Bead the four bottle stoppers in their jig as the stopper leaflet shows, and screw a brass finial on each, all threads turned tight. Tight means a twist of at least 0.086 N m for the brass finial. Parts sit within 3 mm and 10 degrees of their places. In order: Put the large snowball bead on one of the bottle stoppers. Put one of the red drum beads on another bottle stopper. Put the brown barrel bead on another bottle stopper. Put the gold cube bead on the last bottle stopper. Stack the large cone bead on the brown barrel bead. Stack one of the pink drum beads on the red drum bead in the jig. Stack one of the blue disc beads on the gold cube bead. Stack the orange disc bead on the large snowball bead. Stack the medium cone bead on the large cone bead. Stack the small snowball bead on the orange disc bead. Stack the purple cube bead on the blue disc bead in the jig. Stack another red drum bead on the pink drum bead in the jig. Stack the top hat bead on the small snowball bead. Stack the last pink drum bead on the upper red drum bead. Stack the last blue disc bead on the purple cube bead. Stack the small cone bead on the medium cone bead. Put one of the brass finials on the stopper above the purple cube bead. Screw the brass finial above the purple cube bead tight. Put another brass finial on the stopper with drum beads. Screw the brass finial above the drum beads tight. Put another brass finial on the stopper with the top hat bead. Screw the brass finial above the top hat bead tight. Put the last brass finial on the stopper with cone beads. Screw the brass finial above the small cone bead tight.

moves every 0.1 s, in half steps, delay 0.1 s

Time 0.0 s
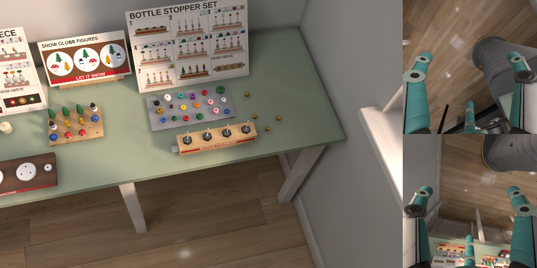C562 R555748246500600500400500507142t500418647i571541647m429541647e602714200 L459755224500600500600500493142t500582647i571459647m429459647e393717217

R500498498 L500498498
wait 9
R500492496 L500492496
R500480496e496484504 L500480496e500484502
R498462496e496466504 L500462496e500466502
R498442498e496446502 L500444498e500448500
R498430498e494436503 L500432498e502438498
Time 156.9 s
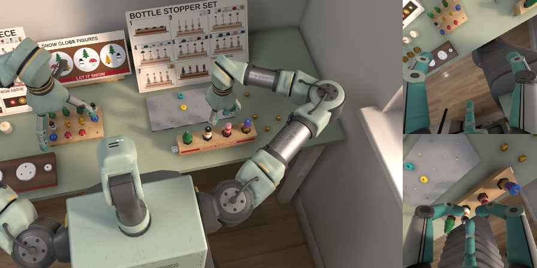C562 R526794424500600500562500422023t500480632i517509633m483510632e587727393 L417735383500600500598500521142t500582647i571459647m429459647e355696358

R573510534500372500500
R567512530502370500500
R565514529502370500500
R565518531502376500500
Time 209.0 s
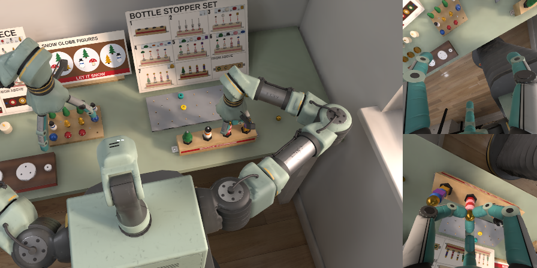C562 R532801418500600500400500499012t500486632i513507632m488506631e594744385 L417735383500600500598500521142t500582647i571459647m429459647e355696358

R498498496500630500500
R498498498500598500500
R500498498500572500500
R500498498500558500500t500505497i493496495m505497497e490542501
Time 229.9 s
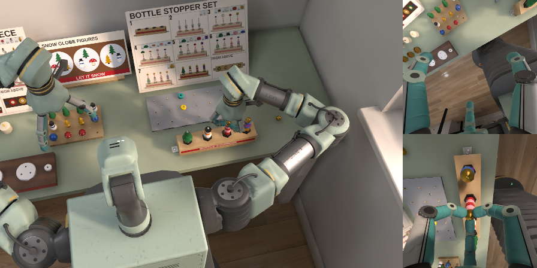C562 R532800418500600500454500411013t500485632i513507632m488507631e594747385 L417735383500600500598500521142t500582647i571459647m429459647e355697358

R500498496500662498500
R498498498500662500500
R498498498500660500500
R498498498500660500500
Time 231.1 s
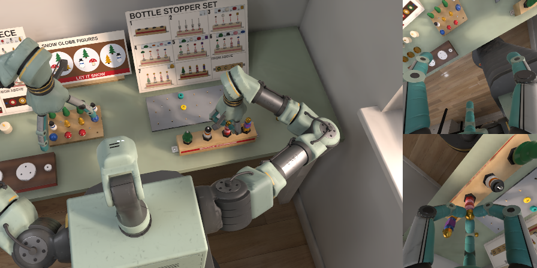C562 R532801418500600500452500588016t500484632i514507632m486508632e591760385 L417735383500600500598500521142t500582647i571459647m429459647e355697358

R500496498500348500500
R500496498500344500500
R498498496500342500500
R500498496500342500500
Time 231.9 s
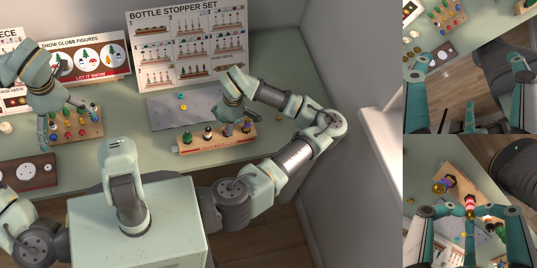C562 R532801418500600499417500443018t500482632i515508632m485508632e593749385 L417735383500600500598500521142t500582647i571459647m429459647e355697358

R500498498500342500500
R500496498502342500500
R500496498502340500500
R498496496500340500500
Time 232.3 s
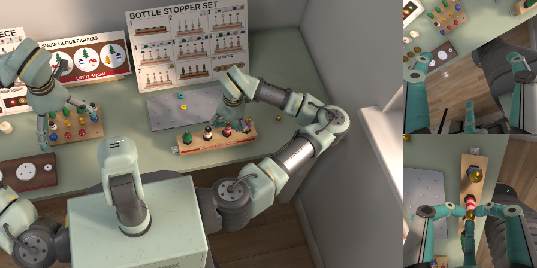C562 R532801418500600500491500400018t500482632i515508632m485508632e594745385 L417735383500600500598500521142t500582647i571459647m429459647e355697358

R500498496500340500500
R500498496500342500500
R500498498500342500500
R500496498500342500500
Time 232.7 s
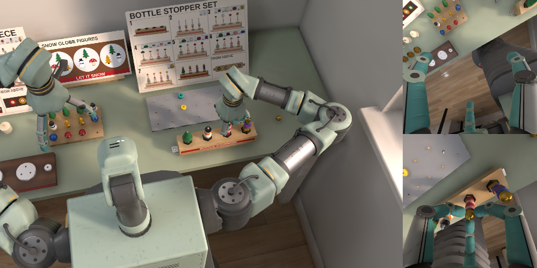C562 R532801418500600500572500430018t500482632i515508632m485508632e594742385 L417735383500600500598500521142t500582647i571459647m429459647e355697358

R498496498500342500500
R498496498500342500500
R498498498500342500500
R500498498500342500500
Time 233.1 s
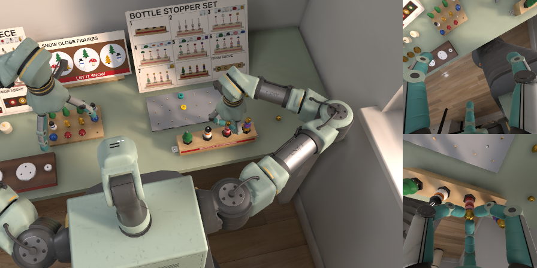C562 R532800418500600500599500510018t500482632i515508632m485508632e594739386 L417735383500600500598500521142t500582647i571459647m429459647e355697358

R500498498500342500500
R500496498500342500500i501501500m499501500
R500496498500342500500
R500496498500340500500
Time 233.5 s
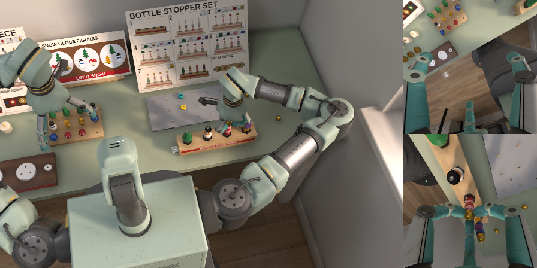C562 R532801418500600500555500583019t500482632i515508632m485508632e594736386 L417735383500600500598500521142t500582647i571459647m429459647e355697358

R498496498500348500500t500504501i497499501m503498501
R498498498500390500500i496498501
R498498498500438500500t500504500i496498500m504498500
Rt500500499i499499499m501500499
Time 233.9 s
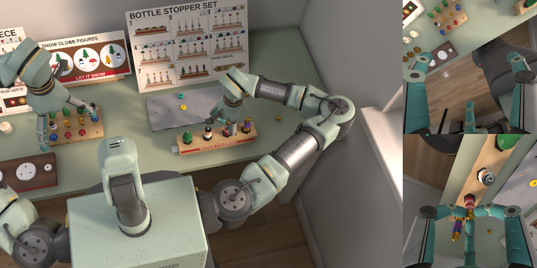C562 R532800418500600500476500597016t500485633i514508633m486508633e594734386 L417735383500600500598500521142t500582647i571459647m429459647e355697358

Rt500502498i496497497m505498497
Rt500505496i493495494m508496494
Rt500507496i491495493m509495493
Ri492496494m508496494
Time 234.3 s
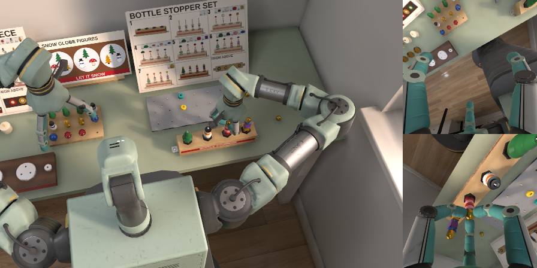C562 R532801418500600500466500594014t500485632i513507632m487507632e594733386 L417735383500600500598500521142t500582647i571459647m429459647e355697358

Rt500506497
hold
Rm508495495
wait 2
R500496498500542500500t500509494i488493491m513493491
R500496498500582500500t500513491i483490486m517490486
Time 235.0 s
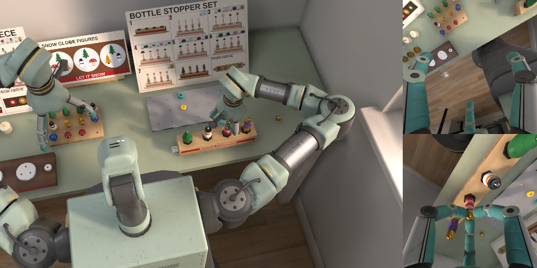C562 R532801418500600500467500594013t500486632i513507632m487507632e594733386 L417735383500600500598500521142t500582647i571459647m429459647e355697358

R500496498500616500500
R500496498500628500500
R498496496500632500500
R498496496500632500500
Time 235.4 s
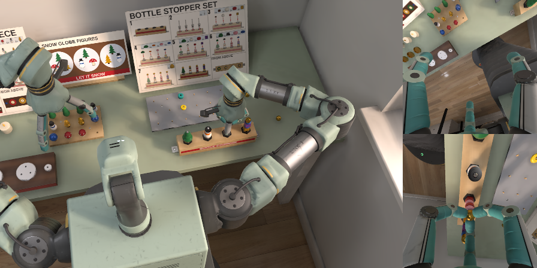C562 R532801418500600500526500596012t500487631i513507632m488508632e594735386 L417735383500600500598500521142t500582647i571459647m429459647e355697358

R498496496500632500500m517489486e498510502
R500496498500632500500
R498496498500634500500
R498496498500632500500
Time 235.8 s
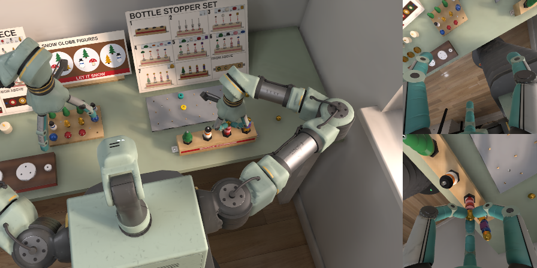C562 R532801418500600500584500554012t500487631i513507632m488508632e594737386 L417735383500600500598500521142t500582647i571459647m429459647e355696358

R498496498500620500500
R498496498500606500500
R500496498500594500500
R500496498502590500500
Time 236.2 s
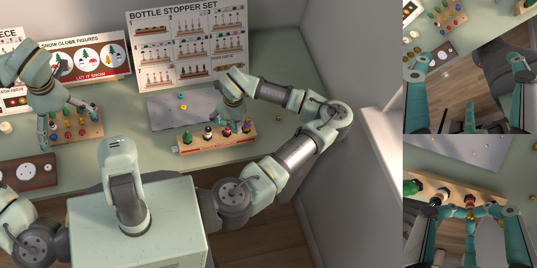C562 R532801418500600500600500491012t500486632i513506632m488508632e594740385 L417735383500600500598500521142t500582647i571459647m429459647e355696358

R500496498502588500500
R500496498502588500500i481492486m515488486
R498496498500588500500
R498496498500588500500
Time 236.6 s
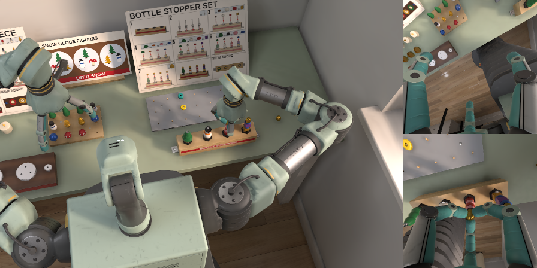C562 R532801418500600500583500445012t500486632i514506632m489508631e594742385 L417735383500600500598500521142t500582647i571459647m429459647e355696358

R498496498500588500500
R500496498500586500500
R500496498500570500500
R500496498500552498500i480493485m514486486
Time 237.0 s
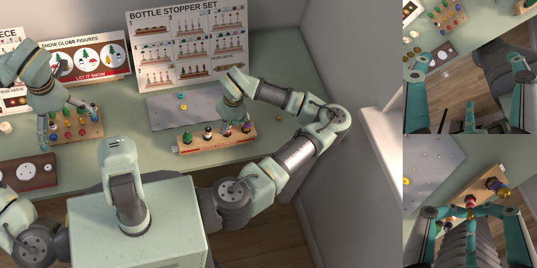C562 R532801418500600500548500412012t500486632i514505632m489509631e594744385 L417735383500600500598500521142t500582647i571459647m429459647e355696358

R500496498500538498500
R500498498500488500500
Ri479494485m513485487
hold
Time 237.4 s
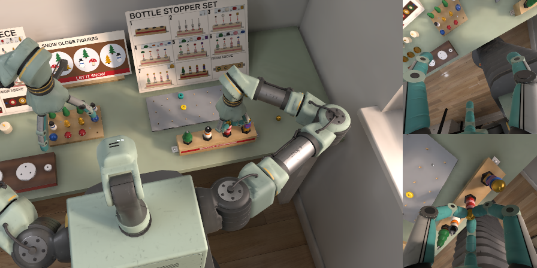C562 R532801418500600500537500407012t500486632i514505632m489509631e594745385 L417735383500600500598500521142t500582647i571459647m429459647e355696358

hold
hold
Rt500507495i488496493m509492493
Rt500501500i499499500m501499500
Rt500499500i501500500m499501500
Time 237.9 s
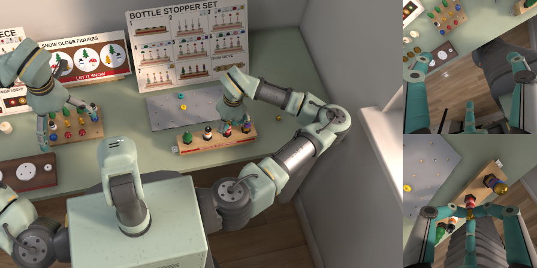C562 R532801418500600500543500410012t500486632i514506632m489508632e594744385 L417735383500600500598500521142t500582647i571459647m429459647e355696358

Rt500497500i502501500m498501500
Rt500496499i502502499m497501499
Rt500496500i503502500m497501500
Ri502502500m497501500
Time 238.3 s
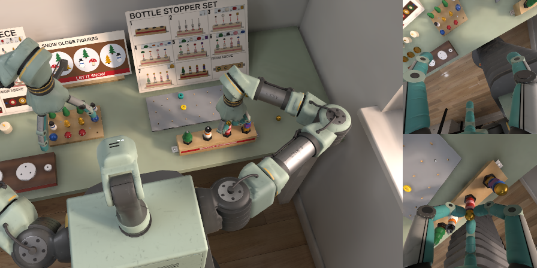C562 R532801418500600500543500410019t500482632i516507632m486510632e594744385 L417735383500600500598500521142t500582647i571459647m429459647e355696358

Rt500499500i501501500
hold
Rt500499500i500501500m499500500
hold
Rt500499501m499500501
hold
Ri500501500
R498494498
R498482496
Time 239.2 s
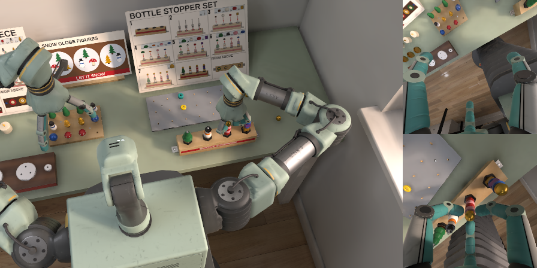C562 R532801418500600500543500410024t500479633i518510632m483511633e594744385 L417735383500600500598500521142t500582647i571459647m429459647e355696358

R500466500m500499500
R510458519502500500500
R520458542502498500500
R529480560500476500500
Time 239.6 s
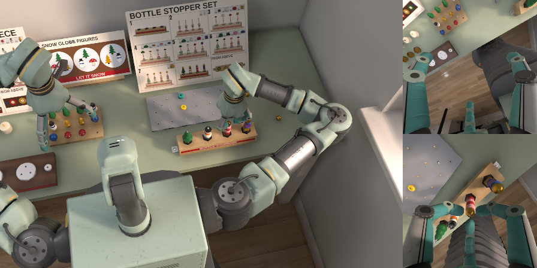C562 R532796419500600500543500410024t500479633i518510632m483510633e594743385 L417735383500600500598500521142t500582647i571459647m429459647e355696358

R532502567500448500500
R532524567500420500500
R532534566502402500500
R534544571502398500500
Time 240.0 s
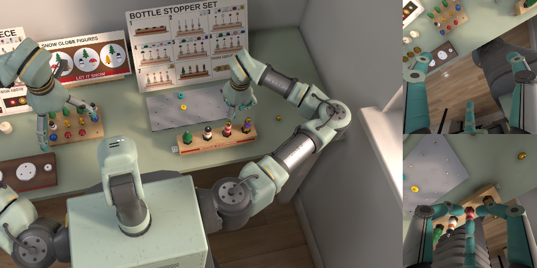C562 R537797430499600500567500425024t500479633i518510632m483510633e593741387 L417735383500600500598500521142t500582647i571459647m429459647e355696358

R539552583502398500500
R544558595502402500500
R547564598502402500500
R549564600502402500500
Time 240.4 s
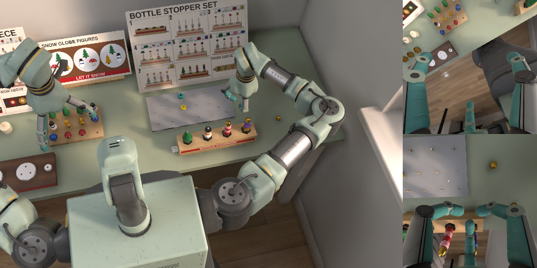C562 R544806444499600499596501472024t500479633i518510632m483510633e590742390 L417735383500600500598500521142t500582647i571459647m429459647e355696358

R549564598502402500500
R544556589502412500500
R536546571502426500500
R524530546502452498500
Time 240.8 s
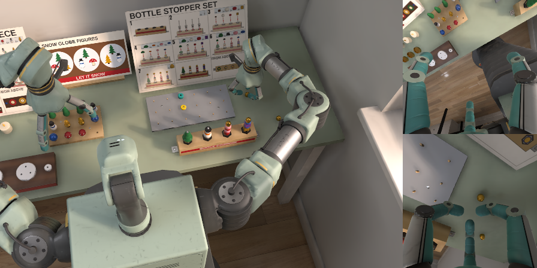C562 R551816460499600499597501524024t500479633i518510632m483510633e582744397 L417735383500600500598500521142t500582647i571459647m429459647e355696358

R512514523504474498500
hold
hold
hold
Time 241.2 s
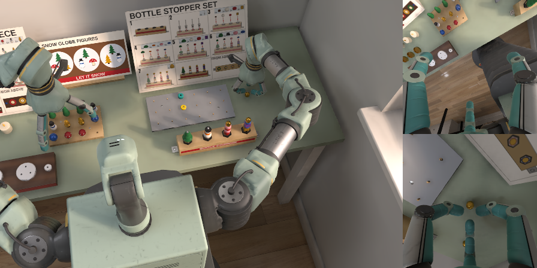C562 R553820465500600500592500539024t500479633i518510632m483510633e578746400 L417735383500600500598500521142t500582647i571459647m429459647e355696358

R498496498500500500500
hold
hold
hold
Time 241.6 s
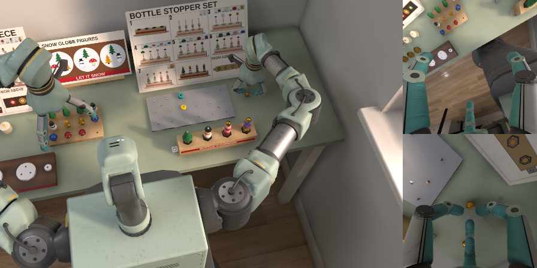C562 R553820465500600500592500539024t500479633i518510632m483510633e578746400 L417735383500600500598500521142t500582647i571459647m429459647e355696358

hold
R500514496
R500532496
R500548496
R500550496
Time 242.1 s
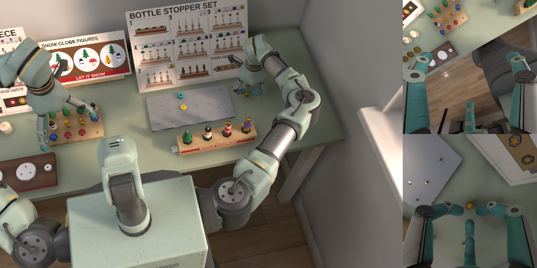C562 R553821465500600500592500539024t500479633i518510632m483510633e578747400 L417735383500600500598500521142t500582647i571459647m429459647e355696358

R498534498
hold
R498502498
Rt500504500i497498500m504498500
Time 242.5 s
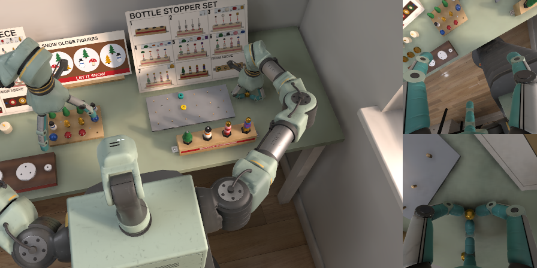C562 R553828465500600500592500539024t500479633i518510632m483510633e576750400 L417735383500600500598500521142t500582647i571459647m429459647e355696358

Rt500505500i496498500
Rt500505500i496498500m505497500
Rt500504500i496498500m505497500
Rt500499500i496498500m501500500
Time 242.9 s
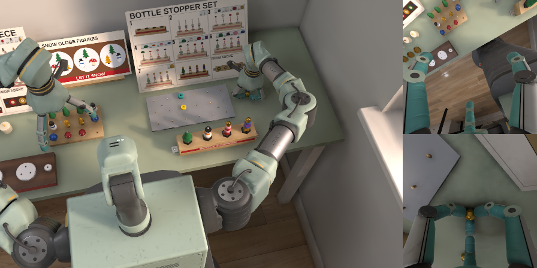C562 R553829465500600500592500539016t500484633i514508632m486508633e576751400 L417735383500600500598500521142t500582647i571459647m429459647e355696358

Rt500501499i498499499m502499498
Rt500503497i496497496m505497495
Rt500504497
Ri496498497m505497497
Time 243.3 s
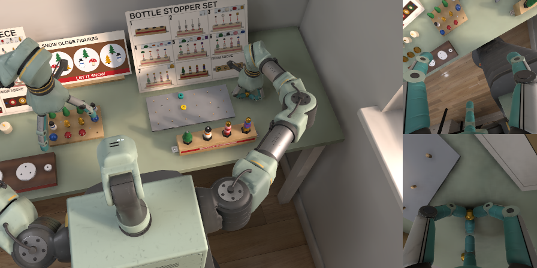C562 R553829465500600500592500539014t500484632i513507632m487507632e576751400 L417735383500600500598500521142t500582647i571459647m429459647e355696358

hold
hold
R500480496
R497460494
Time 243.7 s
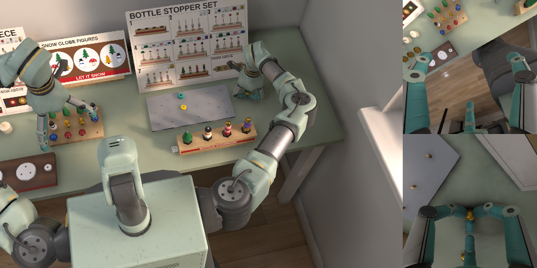C562 R553829465500600500592500539014t500485632i513507632m488507632e576751400 L417735383500600500598500521142t500582647i571459647m429459647e355696358

R491432487
R480412474
R461406449
R448408430500494500500
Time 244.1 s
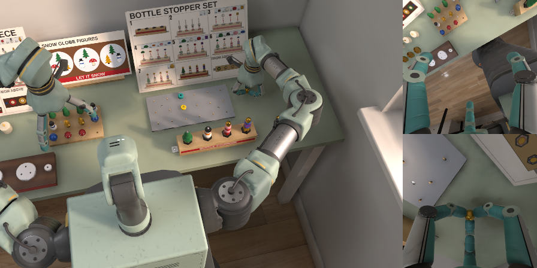C562 R552819463500600500592500539014t500485632i513507632m488507632e579746399 L417735383500600500598500521142t500582647i571459647m429459647e355696358

R439424421500464500500
R439440421500428500500i495497497m505497497
R441454423498396500500t500504498i494497496m506496497
R443462425498382500500i494496496
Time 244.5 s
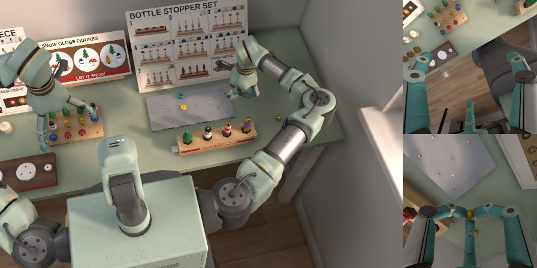C562 R543807451500600501581500559013t500485632i513507632m488507632e585739395 L417735383500600500598500521142t500582647i571459647m429459647e355696358

R439466421498378500500
R434466415498382500500m506496496
R428466406498388500500
R423464400500392500500
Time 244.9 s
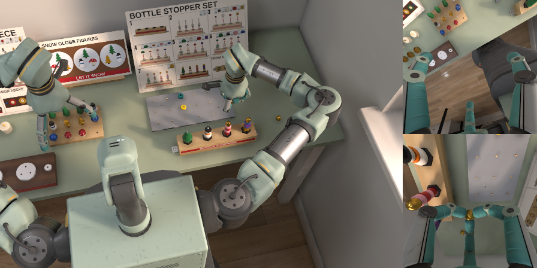C562 R533802438500600500527500596013t500485632i513507632m488506632e587735393 L417735383500600500598500521142t500582647i571459647m429459647e355696358

R421462394500394500500
R421462396500396500500
R430466408498408500500
R441474423498424500500
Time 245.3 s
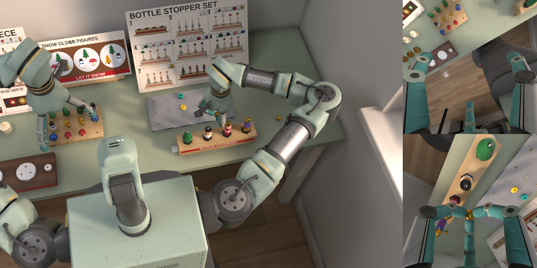C562 R521796422500600501468499595013t500485632i513507632m488506632e586731394 L417735383500600500598500521142t500582647i571459647m429459647e355696358

R463482449498452500500
Rt500503499i496498498m503498498
hold
Rt500503498
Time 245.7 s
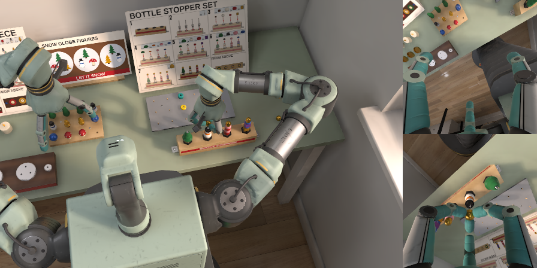C562 R515794414500600500444500583013t500484633i513507632m488506632e583728397 L417735383500600500598500521142t500582647i571459647m429459647e355696358

hold
hold
R498498498
hold
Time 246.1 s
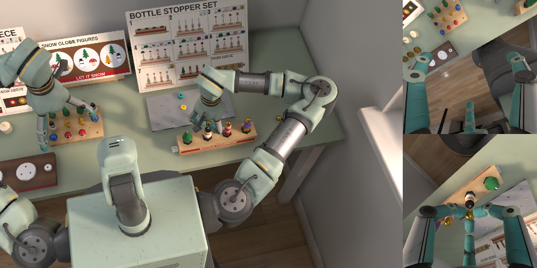C562 R515794414500600500444500583014t500484632i513507632m488507632e583728397 L417735383500600500598500521142t500582647i571459647m429459647e355696358

hold
hold
hold
R500498498
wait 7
R500512498
R500524500i497497497
R500530500
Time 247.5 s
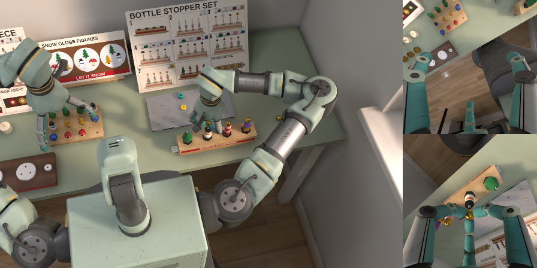C562 R515794414500600500444500583014t500484632i513507632m488507632e583728397 L417735383500600500598500521142t500582647i571459647m429459647e355696358

R500526500
R500520498
R500516498
hold
